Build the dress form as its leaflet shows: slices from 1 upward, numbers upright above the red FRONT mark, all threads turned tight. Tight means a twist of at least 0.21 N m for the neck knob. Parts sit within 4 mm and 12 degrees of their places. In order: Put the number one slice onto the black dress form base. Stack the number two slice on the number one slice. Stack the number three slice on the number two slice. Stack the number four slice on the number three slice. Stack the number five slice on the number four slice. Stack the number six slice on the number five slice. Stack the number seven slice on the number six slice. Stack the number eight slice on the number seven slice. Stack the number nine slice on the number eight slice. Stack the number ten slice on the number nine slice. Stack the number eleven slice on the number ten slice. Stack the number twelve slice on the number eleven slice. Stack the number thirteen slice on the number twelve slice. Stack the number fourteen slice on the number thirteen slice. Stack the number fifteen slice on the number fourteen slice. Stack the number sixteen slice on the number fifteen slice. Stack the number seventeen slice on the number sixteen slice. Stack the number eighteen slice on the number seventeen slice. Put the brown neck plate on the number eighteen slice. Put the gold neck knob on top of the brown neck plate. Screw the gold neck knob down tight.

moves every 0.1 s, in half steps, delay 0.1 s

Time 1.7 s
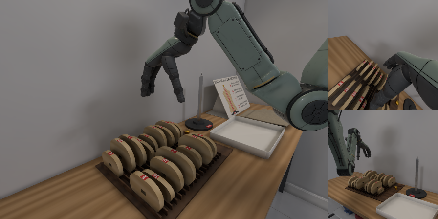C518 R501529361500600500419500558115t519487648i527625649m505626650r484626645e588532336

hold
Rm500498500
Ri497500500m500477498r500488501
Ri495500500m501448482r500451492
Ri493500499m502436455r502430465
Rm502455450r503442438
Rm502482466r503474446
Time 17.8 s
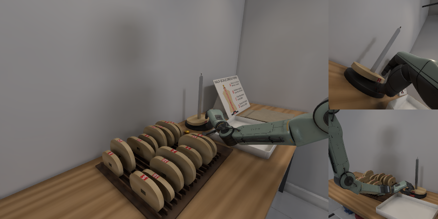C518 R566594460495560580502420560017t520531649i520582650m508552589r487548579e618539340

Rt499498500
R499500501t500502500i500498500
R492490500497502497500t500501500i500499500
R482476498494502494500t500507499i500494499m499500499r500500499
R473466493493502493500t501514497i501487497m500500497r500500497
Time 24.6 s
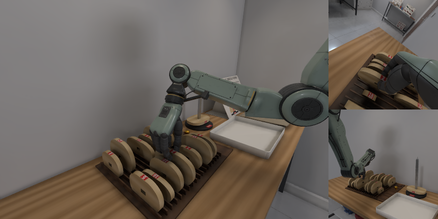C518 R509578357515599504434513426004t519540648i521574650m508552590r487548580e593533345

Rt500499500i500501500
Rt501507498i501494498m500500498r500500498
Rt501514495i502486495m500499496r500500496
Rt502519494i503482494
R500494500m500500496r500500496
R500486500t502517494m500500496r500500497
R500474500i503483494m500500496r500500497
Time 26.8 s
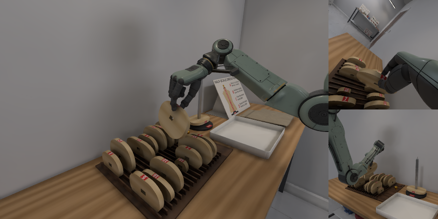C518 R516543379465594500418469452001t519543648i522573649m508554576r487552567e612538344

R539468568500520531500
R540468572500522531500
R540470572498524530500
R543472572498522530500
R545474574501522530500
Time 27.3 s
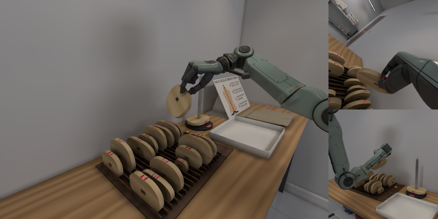C518 R527533401438578509424442471001t519543648i522573649m508554576r487552567e621540340

R545476574501524530500
R545478574501524530500
R545478574501524530500t503516495
R545480574501524530500
R545480571500524528500
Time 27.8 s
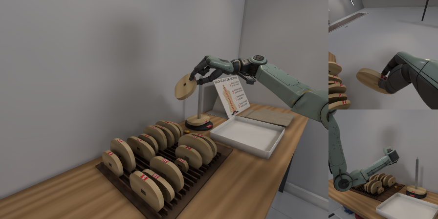C518 R537525420423559524437424484001t519543648i522573649m508554576r487552567e624540338

R545482571498524530500
R545482571500524531500
R543484570500524528500
R541486567498524527500
R538488564498524527500
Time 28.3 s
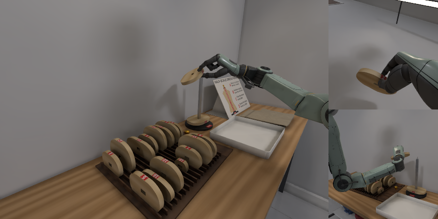C518 R550519440417537541458409497001t519543648i522572649m508554576r487552567e625540339

R535490561500524525500
R532494558498522521500
R529498553497520520500
R527502547497518517500
R522506543497516514500
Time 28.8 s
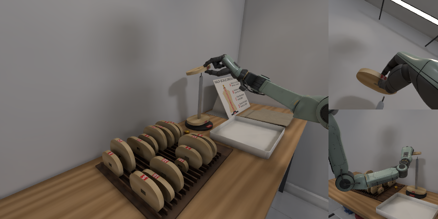C518 R560516458420519557480402505001t519543648i522572649m508554576r487552567e625539342

R517508534497512511500
R510508524497508508500
R507508516499506504500t504516494
R503504509499504501500
hold
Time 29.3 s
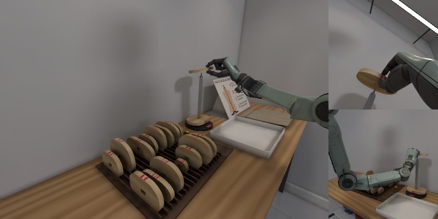C518 R565518467425514565490401510001t520543648i522573649m508554576r487552567e625539346

hold
hold
R500506500507502507500
R500514500511502514500
R499516501514502517500
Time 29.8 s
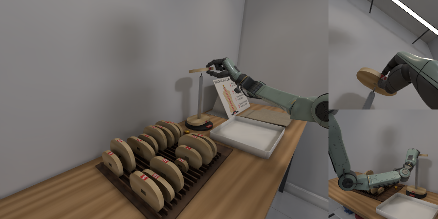C518 R565518467425511566492401508001t521543647i522573649m508554576r487552567e625539346

R499514501513502516500
R500520503508500509500
R500524500503500503500
R500526500
R500528500
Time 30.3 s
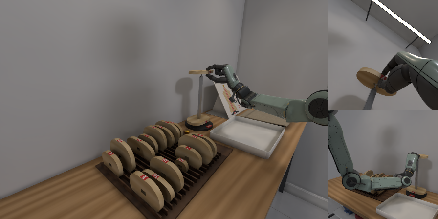C518 R565523467426498567503400499001t521543647i522573649m508554576r487552567e623538350

R500528500
R500526500
R500514500
hold
hold
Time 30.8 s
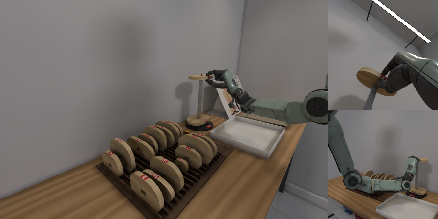C518 R565530468426498567503400500001t521543647i522573649m508554576r487552567e623538352

R499502499t502512497i502486496
R500504500t501504499i501495499
R500504500t500499500i500500499
R500504500i500501500
R497506500494500494500
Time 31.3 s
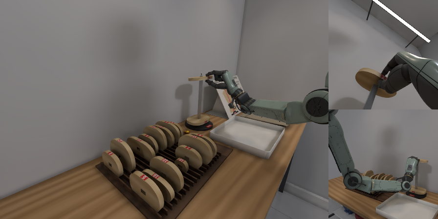C518 R565531467426498567503400500004t520541648i522574649m508554576r487552567e623538352

R496510501489500486500t500500499i500501500
R499520501486500483500t500497500i499502500
R500532503485500484500t500496500i499503500
R497544503486500486500
R497558503487500484500i500500499
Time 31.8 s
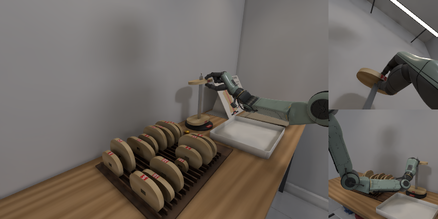C518 R565536468426513566492401510008t520539648i521576650m508554576r487552567e624538348

R497574503486500483500i500499500
R496584504485500484500
R496592504485500484500
R496592504486500483500t500501500
R496586504486500483500
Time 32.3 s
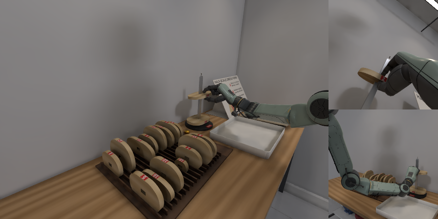C518 R564558469429532563478405523009t520537648i521577650m508554576r487552567e624538350

R496576501485500484500
R497558500490500490500
R500540500t501502500
R500530500
R500524500
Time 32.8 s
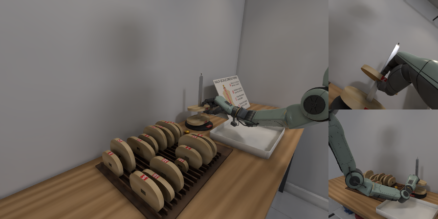C518 R563577469433544560468410531009t520538648i521577650m508554576r487552567e624537355

R504514496t500501499
R509504492
R511500489
R511500489
R510500490
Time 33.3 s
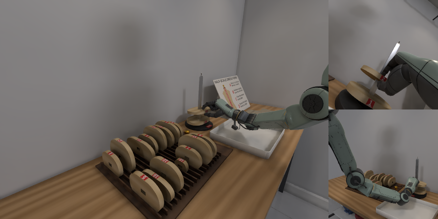C518 R565580468433545560468411531008t521539647i521577650m508554576r487552567e624537356

R510500490
R510500490t499500500
R511498489
R516496485
R519496482t500497501i500501500m500500502r500498504
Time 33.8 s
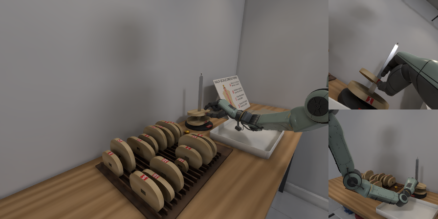C518 R568580465433545560468411531008t520539647i521577650m508554576r487552567e625538352

R513498487t500496501m500498508r500499506
Rt500496501i500502500m500499505r500499506
Rt499497501m500499508r500499506
Ri499501500m500500506r500498505
R499500499t499500500i499499500m500500507r500498505
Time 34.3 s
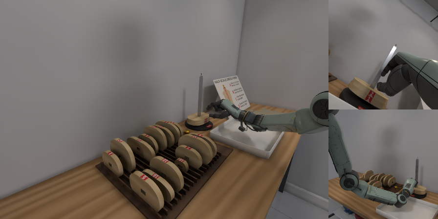C518 R570580462433545560468411531012t520535648i521579650m508553583r487550575e626538348

R492498497500496497500t500504499i500497499m499500503
R484496496501490493500t500501500i500499500
R476494493503484492500t500502500i500498500
R470494490503480489500t501506499i501494499m500500498r500500498
R465490490503476486500t500499500i500501500m500500501r500500501
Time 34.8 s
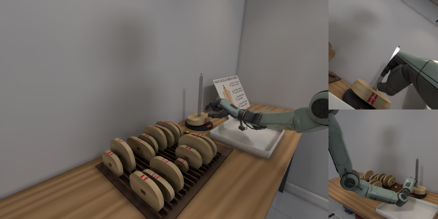C518 R567579461431547555462412528010t519536648i521578650m508552589r487548579e625538350

R458490488502472484500i500502501m500500501r500500501
R455490486503470483500
R452488486504470482500
R449486483503468480500
R446486480502468479500
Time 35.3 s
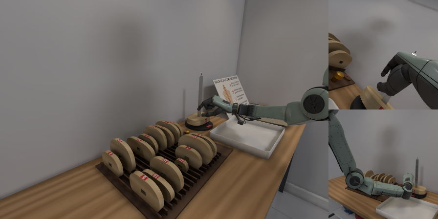C518 R555577457427556539444418513011t519535648i521578651m508552590r487548580e624537356

R446486480502468479500
R444484480502468479500
R444484477503468477500
R445484476503470477500
R445482476503470477500
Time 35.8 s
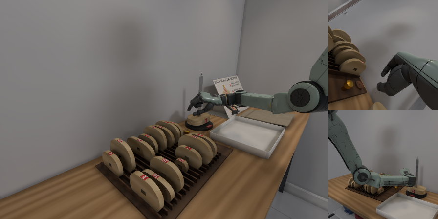C518 R540574450432571519427432491011t519535648i521578651m508552590r487548580e619533365

R446484474504470476500
R449484474503472475500
R449482474503472475500
R451482473504474473500
R452484471504474473500
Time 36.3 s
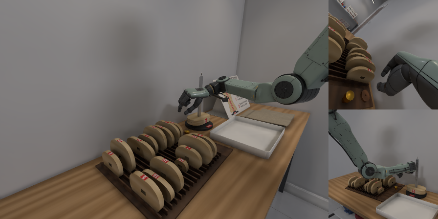C518 R526570442447585505419451468011t519535648i521578651m508552590r487548580e610528374

R454486470504474473500
R456486470506476472500
R461486469506478472500
R462488467506478472500
R463490469506478472500
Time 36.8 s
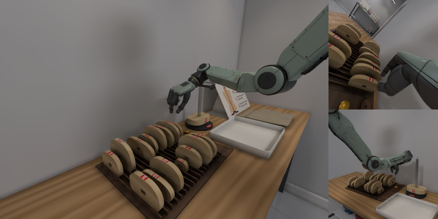C518 R515567434471596501419476447011t519535648i521578651m508552590r487548580e597521380

R468492470507480473500
R472496472509482475500
R475500472507484476500
R478502474504486479500
R482508479504488482500
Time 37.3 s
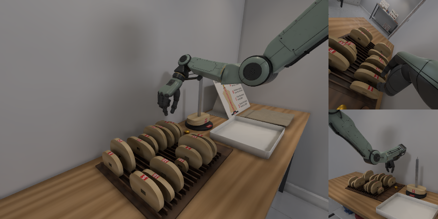C518 R507566426495600504427500431011t519535648i521578651m508552590r487548580e583514382

R486514483506492486500
R490518487504494490500
R496522493
R500524497
R500518500500500500500
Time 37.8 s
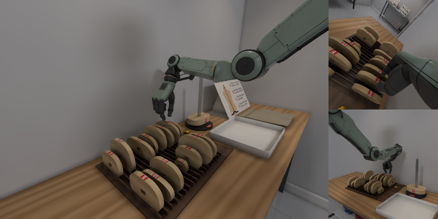C518 R504570422507599508433511426011t519535648i521578651m508552590r487548580e576510381

R500510500
hold
hold
hold
R500508500
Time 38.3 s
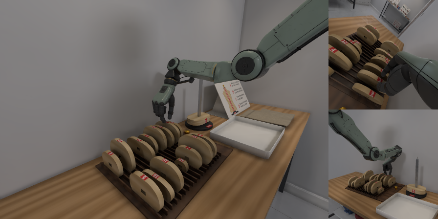C518 R504573422507599508433511426011t519535648i521578651m508552590r487548580e576510381

R500518500
R500524500
R500524500
R500518500
R500512500
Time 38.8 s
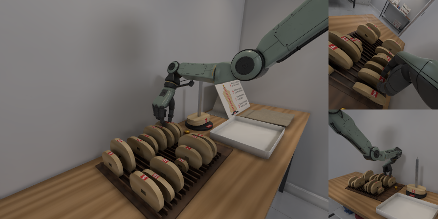C518 R504578422507599508433511426011t519535648i521578651m508552590r487548580e576510382

R500506500
hold
hold
Rt500503500i500495499
Rt500504501i500493500
hold
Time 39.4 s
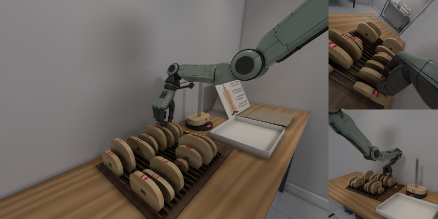C518 R504579422507599508433511426008t519536648i521575650m508552590r487548580e576509382

Rt500504500i501495500
Rt500506500i500498500
Rt500508498i501491498m500500499r500500499
Rt501515495i502484494m500500496r500500496
Rt502520493i504477491
